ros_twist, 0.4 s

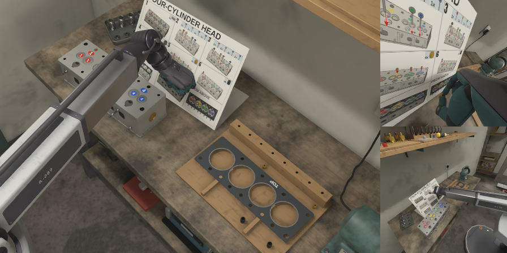R 726 315 102, -6 7 -100, 73 -67 -9, 0, tips 18 37 104, 19 56 104, 7 33 76, -8 29 69, -17 31 61. Base. Camera 266 -555 1274, 29 51 -81, 87 -50 0

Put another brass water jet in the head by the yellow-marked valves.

twist: {linear: {x: -0.115, y: 0.207, z: 0.040}, angular: {x: 0.01, y: 0.01, z: 0.57}}
gripper: {position: 0.000}
thumb: {thumb_x: 0.000, thumb_y: 0.000, thumb_z: 0.000}
index: {index_x: 0.000, index_y: 0.000, index_z: 0.000}
middle: {middle_x: 0.000, middle_y: 0.000, middle_z: 0.000}
ring: {ring_x: 0.000, ring_y: 0.000, ring_z: 0.000}
little: {little_x: 0.000, little_y: 0.000, little_z: 0.000}
cmd_vel: {linear: {x: 0.000, y: 0.000}, angular: {z: 0.000}}
